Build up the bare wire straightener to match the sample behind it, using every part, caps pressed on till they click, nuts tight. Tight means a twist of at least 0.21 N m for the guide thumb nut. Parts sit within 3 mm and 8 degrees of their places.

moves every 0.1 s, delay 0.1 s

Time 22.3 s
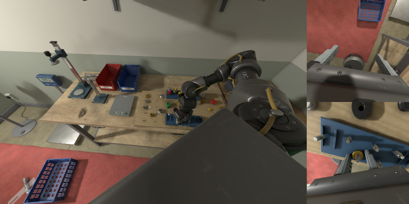C551 R547671339499600500591501542041e594570358 L283628219499600501509499600110e345543212 E468552

R500490502
R498477502500501500500
R490464504500503500500e505476500
R481461507500507499503e493474507
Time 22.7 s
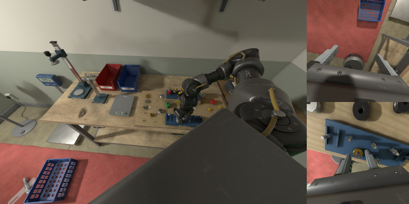C551 R546663340499600500592501540041e595565358 L283628219499600501509499600110e345543212 E468552

R469467512500512499500e479477513
R460480515500517499500e468483517
R454493517499520499500e460489518
R453502518499521500500e459494514
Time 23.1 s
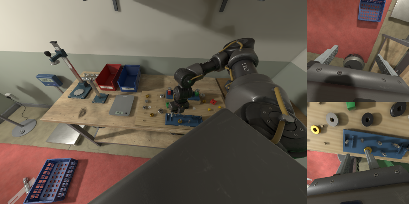C551 R532653344500600500598500521044e581559365 L283628219499600501509499600110e345543212 E468552

R453508517500520500500
R454512516500520500500
R454515516500520500500
R454516517500520500500
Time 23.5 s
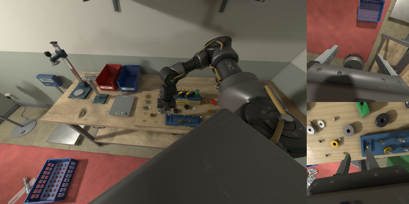C551 R516656349500600500600500497044e567560369 L283628220499600501509499600110e345543212 E468552

R455518517500520500500
R458521515500519500500
R468522512500515500500
R479522508501510500500
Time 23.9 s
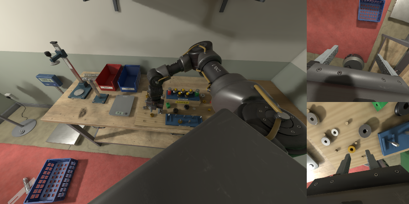C551 R500663355500600499596500471044e551565370 L283628220499600501509499600110e345543212 E468552

R490516505501505500500
R496508503
hold
hold
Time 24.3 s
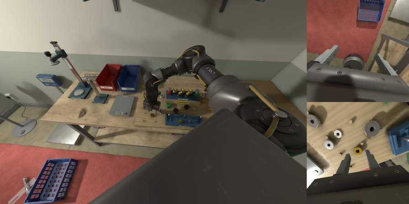C551 R496667356500600500594500465044e545570370 L283628220499600501509499600110e345543212 E468552

hold
R498511501
R497519500
R498522499e501508499
R499519501e504504500
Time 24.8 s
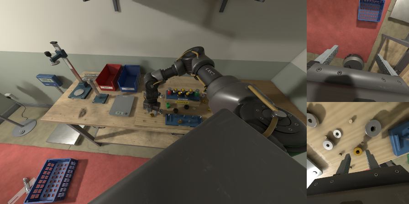C551 R496670356500600500594500465044e545572369 L283628220499600501509499600110e345543212 E468552

R500516502
R499512502
R499508502
hold
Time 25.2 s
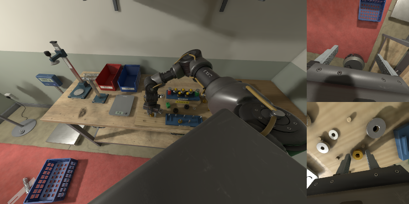C551 R496675356500600500594500465044e544574369 L283628219499600501509500600110e345543212 E468552

hold
R499502501500500500474
hold
hold
hold
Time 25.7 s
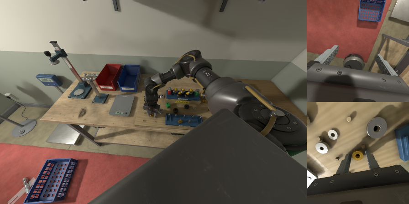C551 R496675356499600501594501465035e544574369 L283628219499600501509499600110e345543212 E468552

hold
hold
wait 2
R501490502
R505476501
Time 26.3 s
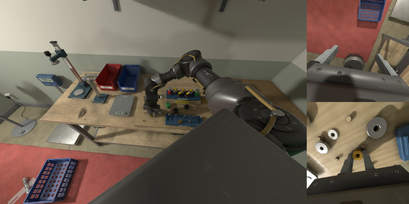C551 R496674355500600500594501465028e544574369 L283628219499600501509499600110e345543212 E468552

R516464500499498500500
R531462498499496499500
R544466496500494499500
R553474495500493500500e562473495
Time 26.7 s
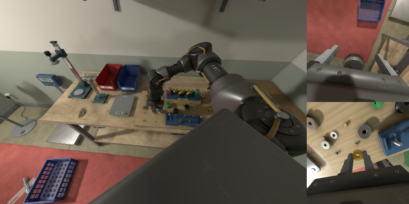C551 R506660355500600501595501469028e556564370 L283628219499600501509499600110e345543212 E468552

R557483494499493500500
R559488494499493500500
R559492494499493499500
R560495494500492499500
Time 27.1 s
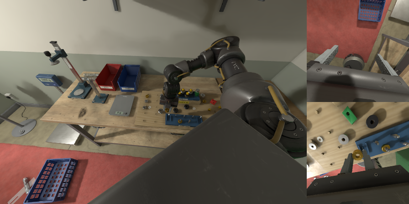C551 R529653352499600500598501479028e580559365 L283628219499600501509499600110e345543212 E468552

R560500494500492499500
R558506494500493500500
R548516495499494499500
R535524496499496499500
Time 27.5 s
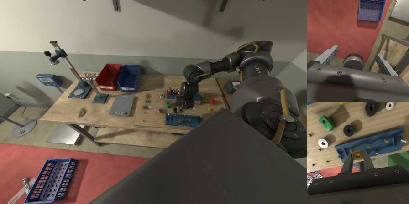C551 R549654349499600500599501487028e598559357 L283628219499600501509499600110e345543212 E468552

R518522499500498499500
R506514501
hold
R499503502500500500500
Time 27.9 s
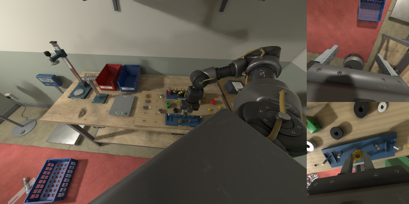C551 R556660348500600500600500490028e606562351 L283628219499600501509499600110e345543212 E468552

hold
hold
hold
hold
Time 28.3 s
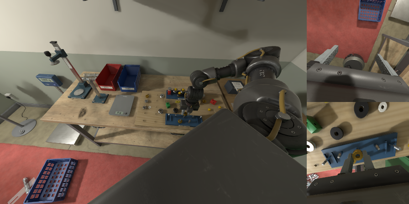C551 R555661348500600500600500490028e605562352 L283628219499600501509499600110e345543212 E468552

hold
R499503501
R500505500
R500507500
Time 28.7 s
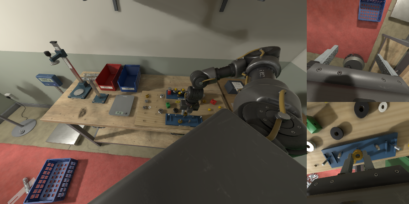C551 R555661348500600500600500490028e605562352 L283628219499600501509499600110e345543212 E468552

R500508501
R500508502
R500508502
R500508502
